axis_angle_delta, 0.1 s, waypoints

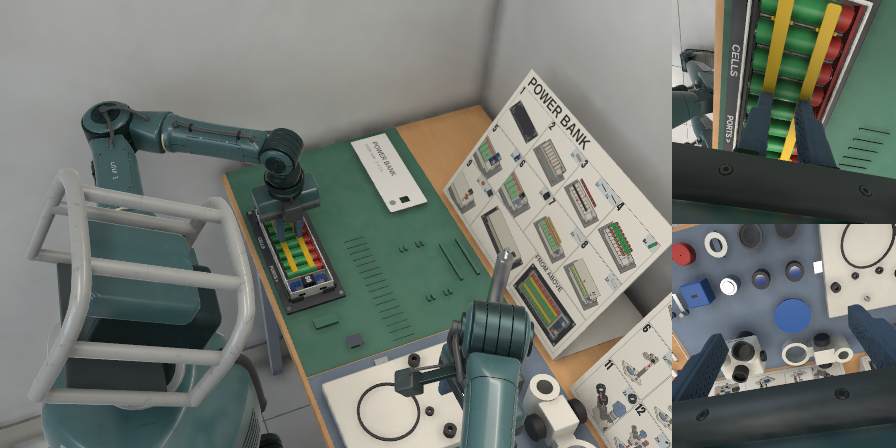R 375 -180 270, 0 0 -100, 0 100 0, 110. L 321 376 42, 1 0 -100, 100 0 1, 22. Base. Camera 85 -511 1125, 23 61 -76, 93 -36 -1

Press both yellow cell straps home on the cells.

right position: 0.2 0.1 0.0; rotation: -0.66 0.75 0.00 0.2
left position: 0.1 0.0 0.0; rotation: -0.13 0.13 0.98 0.7; gripper: 2.1
base: 0.0 -0.1 -0.1
